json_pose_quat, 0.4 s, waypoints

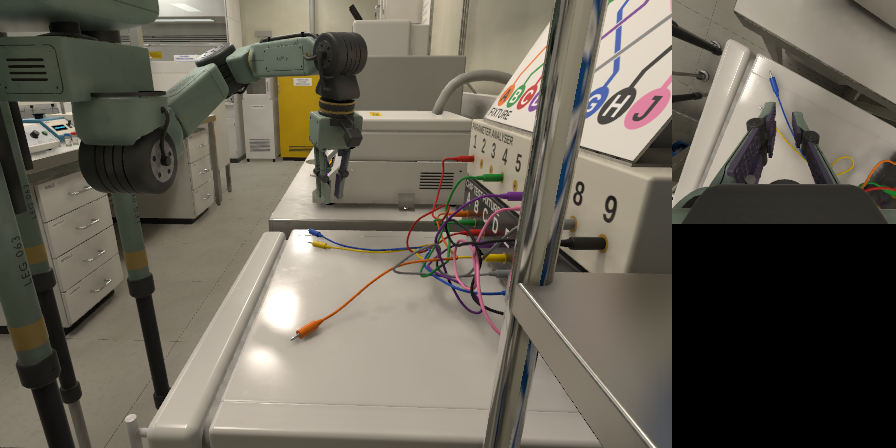R 533 152 108, -8 15 -99, 85 52 1, 21. Base. Camera 638 -609 309, -12 94 -33, 99 13 0
{"arm": {"position": [0.533, 0.152, 0.108], "rotation": [0.073, -0.486, -0.870, -0.044], "gripper": 0.021}, "base": [0.000, 0.000, 0.000]}

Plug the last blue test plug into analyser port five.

{"arm": {"position": [0.484, 0.187, 0.059], "rotation": [0.090, -0.358, -0.929, -0.032]}}
